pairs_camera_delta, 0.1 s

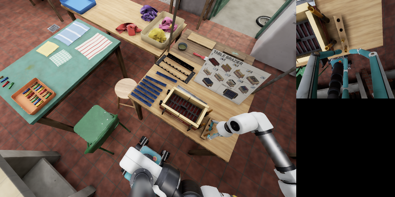R 415 229 807, 1 41 91, 17 90 -40, 30, tips 0 -21 199, 18 10 199, -18 11 199. Base. Camera 972, -1 -41 -91

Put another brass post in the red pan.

position x=+0 y=+9 z=+21 thumb thumb_x=+0 thumb_y=+1 thumb_z=+0 index index_x=+0 index_y=+0 index_z=+0 middle middle_x=+0 middle_y=+0 middle_z=+0 | base forward=+0 left=+0 turn_left=+0.0
